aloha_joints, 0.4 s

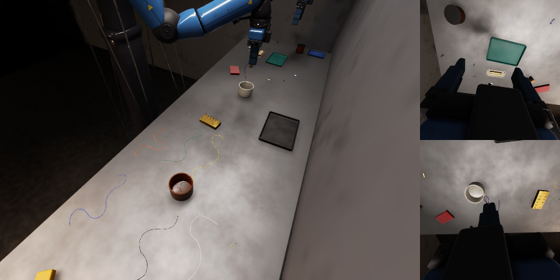R joints -38 23 91 0 -112 30, 466 85 1049, 3 2 -100, 14 -99 -2, 0. L joints 45 50 46 0 -96 -45, 518 656 1061, 0 0 -100, 0 -100 0, 94. Torso joints 831. Base. Camera 648 -639 1399, -29 60 -75, 88 47 4
[0.788, 0.867, 0.809, -0.001, -1.676, -0.788, 1.00, -0.664, 0.400, 1.596, -0.004, -1.956, 0.518, 0.00, 0.831, 0.000, 0.000, 0.000]

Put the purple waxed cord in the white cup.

[0.788, 0.866, 0.810, 0.000, -1.677, -0.788, 1.00, -0.722, 0.510, 1.420, 0.000, -1.926, 0.578, 0.00, 0.831, 0.000, 0.000, 0.000]
